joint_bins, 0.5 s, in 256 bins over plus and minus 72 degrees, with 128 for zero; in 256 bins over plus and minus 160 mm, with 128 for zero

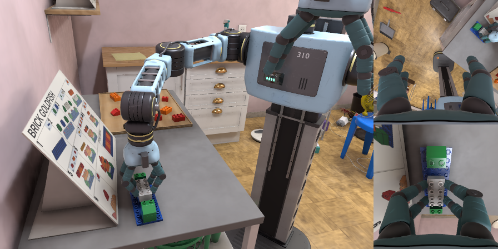R joints 87 20 -95 53 -88 83 66, 609 -162 52, -1 1 -100, -83 56 1, 25, tips 19 -20 130, 19 21 131, -19 21 131, -19 -20 131. L joints 127 6 -112 26 -57 115 -69, 559 165 406, 0 0 -100, 0 -100 0, 112, tips 19 66 131, 19 -66 131, -19 -66 131, -19 66 131. Torso joints 679. Base. Camera 997 248 511, -72 -52 -45, -60 80 4

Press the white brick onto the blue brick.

126 127 128 126 128 126 127 23 128 128 128 128 128 128 128 128 128 128 128 128 127 127 128 126 128 128 127 255 128 128 128 128 128 128 128 128 128 128 128 128 128 128 128 128
